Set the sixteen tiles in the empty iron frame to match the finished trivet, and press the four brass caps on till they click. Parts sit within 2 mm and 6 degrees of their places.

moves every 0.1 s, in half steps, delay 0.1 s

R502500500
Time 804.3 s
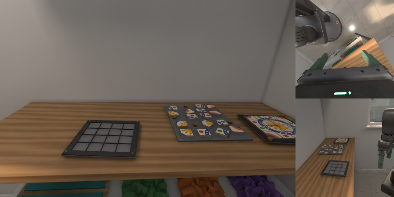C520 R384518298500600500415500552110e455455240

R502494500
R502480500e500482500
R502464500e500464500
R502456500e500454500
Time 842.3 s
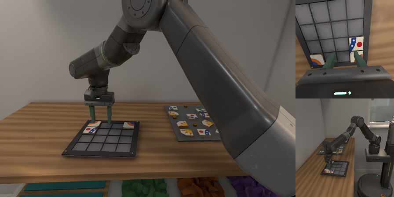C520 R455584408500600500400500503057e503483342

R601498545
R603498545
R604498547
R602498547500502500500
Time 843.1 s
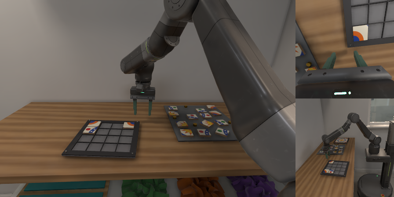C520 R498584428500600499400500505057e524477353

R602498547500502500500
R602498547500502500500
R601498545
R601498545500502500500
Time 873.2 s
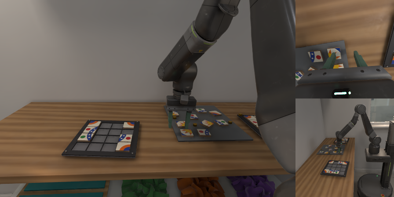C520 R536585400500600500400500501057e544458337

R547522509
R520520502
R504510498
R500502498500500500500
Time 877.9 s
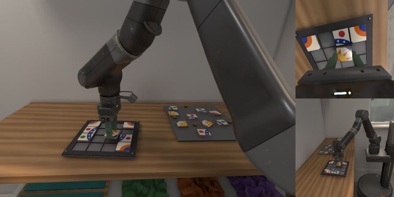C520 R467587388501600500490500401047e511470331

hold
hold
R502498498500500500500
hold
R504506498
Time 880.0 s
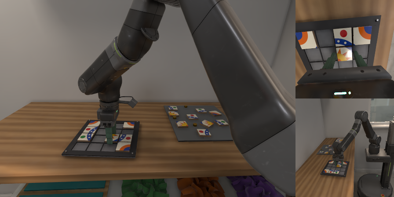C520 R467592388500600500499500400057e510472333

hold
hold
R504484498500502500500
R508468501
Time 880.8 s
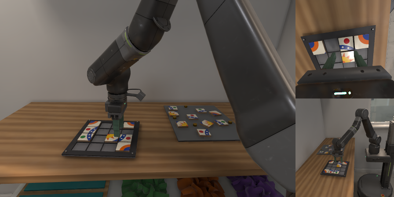C520 R476585391500600500491500400057e516467332

R606496535500520500500
R606498535500520500500
R606498533500520500500
R606498533500520500500
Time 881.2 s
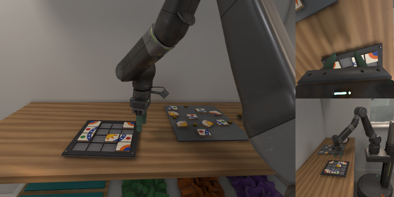C520 R498584398499600500476499403057e526464336

R606498535502520498500
R606498535502520498500
R606498535500520500500
R606498535500518500500
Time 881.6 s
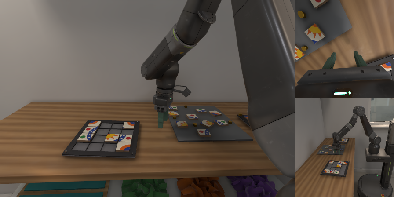C520 R521584406500600500462500408057e537462340

R606498535500518498500
R606498533500520498500
R606500535502520500500
R604500535502520500500
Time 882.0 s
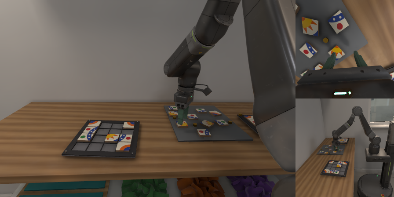C520 R544584414500600500449499414057e547462345

R604500535500520498500
R602502533500520498500
R592512528500520500500
R573520522500518500500
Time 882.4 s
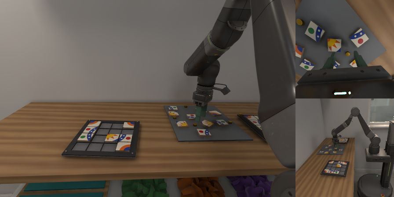C520 R566585421500600500437500423057e557465351

R544522513502518498500
R517518504502516498500
R502510498
hold
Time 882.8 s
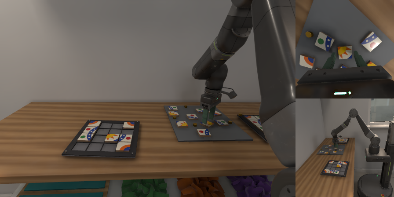C520 R574589424500600500428500431057e562468356

hold
R500498500500502500500
hold
R500498498500500500500
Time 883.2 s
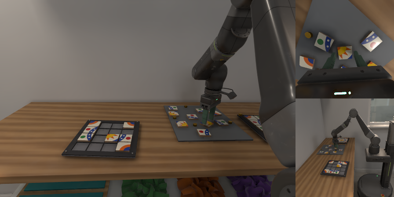C520 R574589424500600500427500432057e562468356

hold
hold
R498500498
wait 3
R500510498
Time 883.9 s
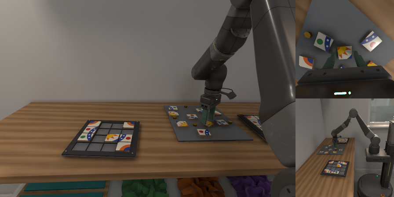C520 R573590424500600500427500431057e561468356

R500520498500500500481
R500516498
R500504498
hold
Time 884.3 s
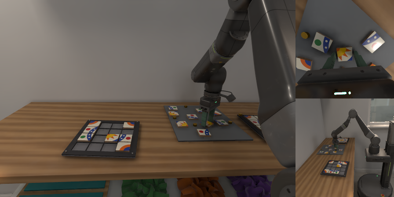C520 R573593424500600500427500431057e561470358

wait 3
R500498498
hold
hold
R500482498
R496466496500498500500
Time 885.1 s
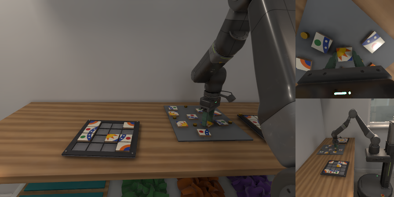C520 R573592424500600500427500431047e561470358

R473456489500492500500
R444460482500486500500
R417472473500482500500
R400486469500482500500
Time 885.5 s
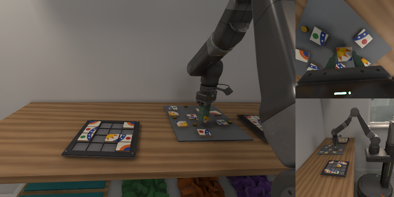C520 R565584421500600500432500426047e559466352

R394494465500482500500
R394498465500482502500
R394498465500482502500
R394498467500482500500
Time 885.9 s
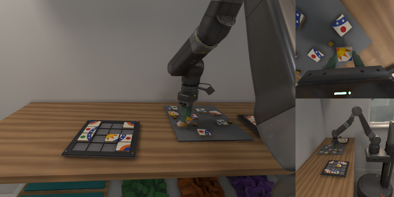C520 R542583414500600500443500418047e549463346

R394500465500482500500
R394500465500482502500
R396498465500482502500
R396498467498482502500
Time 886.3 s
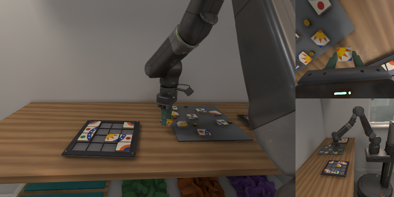C520 R519583407500600500455501411047e538462341

R396498467498482500500
R394498467500482500500
R394498465500482502500
R396498465500482502500
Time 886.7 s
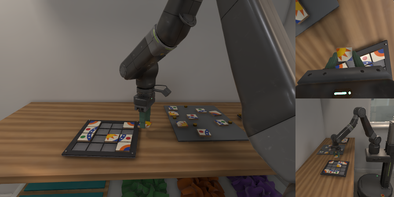C520 R496583401501600500467500406047e528464338

R398498465500482502500
R396498465500482502500
R396500467500484502500
R398502467500484500500
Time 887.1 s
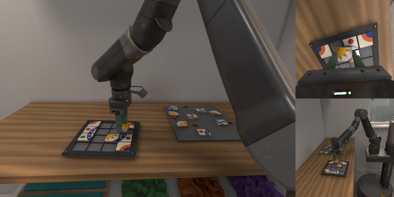C520 R473584394500600500480500402047e517468334

R410508470500482500500
R427516476500482502500
R458520486500484502500
R483518494500486502500
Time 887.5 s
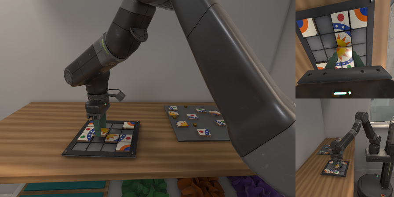C520 R455586388500600500492500400047e506473332

R498508498500490502500
R502502498
hold
hold
hold
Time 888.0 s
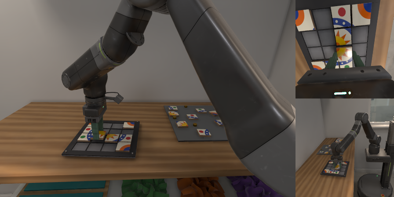C520 R454588388500600500498500400047e504475332

hold
R504498500
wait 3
R502504498
R502512496
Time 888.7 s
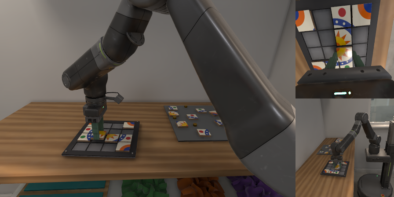C520 R454589388500600500498500400047e505475332

R502514498
R502510498
R502504500500502500500
R502500498
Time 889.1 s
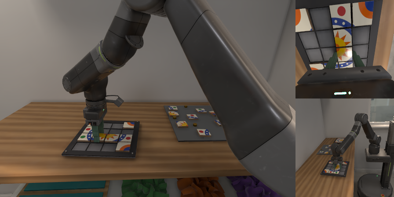C520 R454592388500600500498500400047e504476333

R502498498500500500500
hold
R502498500500500500510
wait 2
R502498498
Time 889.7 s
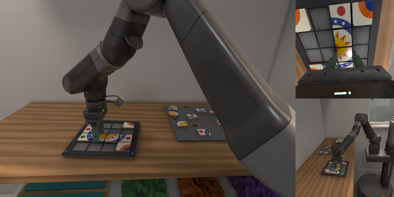C520 R454592388500600500497500400047e503477333

hold
hold
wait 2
R502482500
R508468501
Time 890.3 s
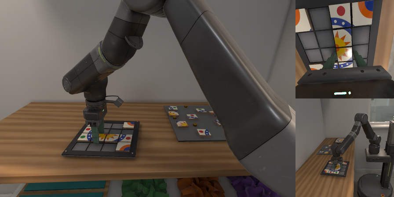C520 R454592388500600500497500400057e503477333

R530464513
R557470526500498500500
R579480538
R591490542500498500500
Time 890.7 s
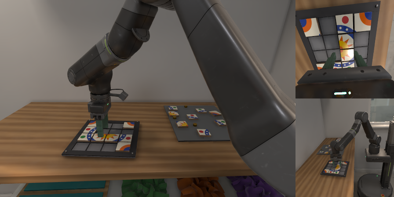C520 R460585391500600500498500400057e508473333

R596496546500498500500
R598496546500496500500
R598498546
R596498546
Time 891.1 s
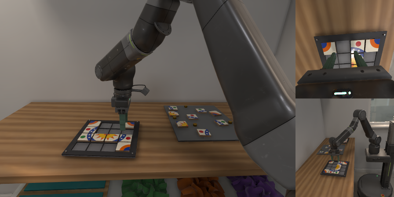C520 R480584401500600500500500400057e518469338

R596498548
R596498548502498500500
R598498546500496500500
R598498546
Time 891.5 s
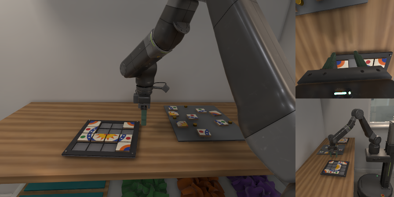C520 R500584411499600500501500400057e528468344

R596498546502498498500
R596498546502498498500
R596498546
R598500548500498500500
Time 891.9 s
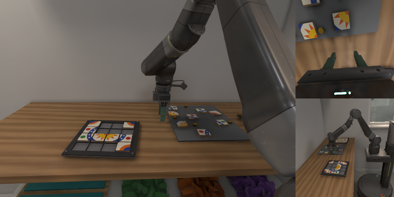C520 R521584421500600500503500400057e537468350

R596500546
R596498546500498500500
R596500546
R594504546502498500500
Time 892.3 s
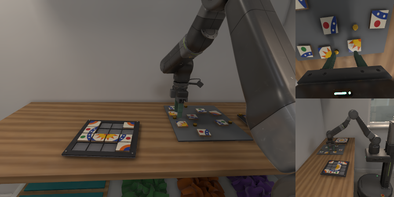C520 R541584431499600499505499400057e546471357

R583512539
R566518531500498498500
R538520518500498498500
R515520506
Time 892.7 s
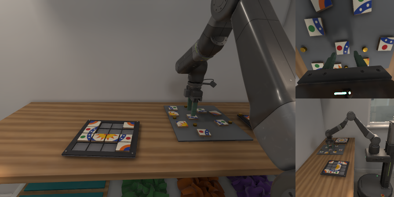C520 R559587440500600500506500400057e554476364

R502510500502498500500
hold
hold
hold
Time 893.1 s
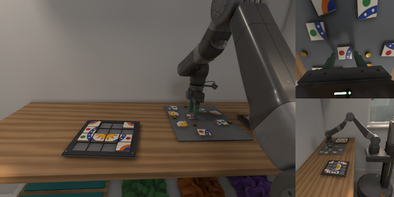C520 R561589441500600500507500400057e555478365

hold
hold
R498500498
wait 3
R500510498
R500520496500500500481
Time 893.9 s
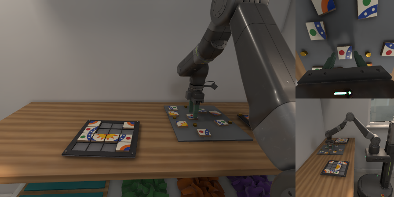C520 R560590441500600500507500400057e555478366

R500516498
hold
R502498498
hold
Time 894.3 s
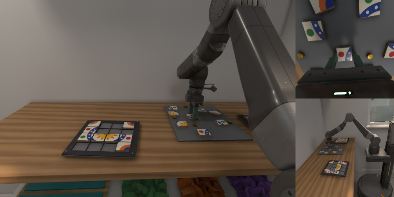C520 R560593441500600500507500400047e555479367

hold
R500498498
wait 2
R500482498
R496464496
R473456489500502500500
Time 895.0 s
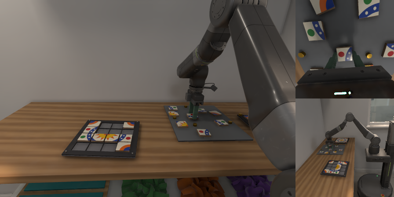C520 R560590441500600500507500400047e555478366

R446462482
R421472474500502500500
R406486470500504500500
R398494469
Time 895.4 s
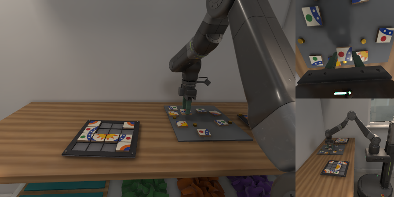C520 R547584437500600500506500400047e550474361

R396498467500502500500
R398498467
R398498467500502502500
R398498467
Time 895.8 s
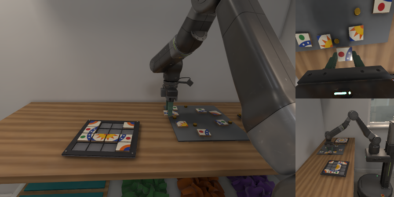C520 R525583431501600500504500400047e539472356

R398498467500502500500
R398498467500504500500
R398498469
R400498469
